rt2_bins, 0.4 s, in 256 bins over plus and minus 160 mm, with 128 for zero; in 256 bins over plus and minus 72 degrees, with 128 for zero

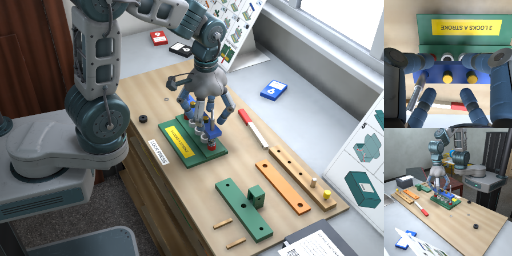R 492 21 119, 0 0 -100, 57 82 0, 63, tips 0 -41 157, 41 0 158, 0 41 157, -41 0 157. Base. Camera 217 -793 826, 21 72 -66, 96 -29 -2

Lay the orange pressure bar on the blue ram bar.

0 129 127 158 128 128 128 154 128 128 128 128 128 128 128 128 128 128 128 128 128 128 128
